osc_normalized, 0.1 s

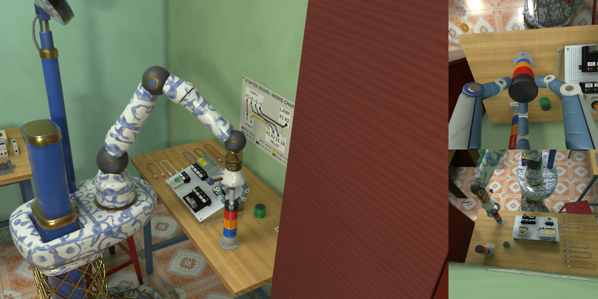R 363 -312 965, 0 0 -100, 66 75 0, 44, tips 0 -30 146, 26 14 146, -26 15 146. Base. Camera -466 -1269 1862, 56 68 -47, 79 -61 4

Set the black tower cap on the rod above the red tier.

[0.000, 0.000, 0.000, -0.001, 0.000, -0.321, 0.60, 0.000, 0.000, 0.000, 0.000, 0.000, 0.000, 0.000, 0.000, 0.000, 0.000, 0.000, 0.000]
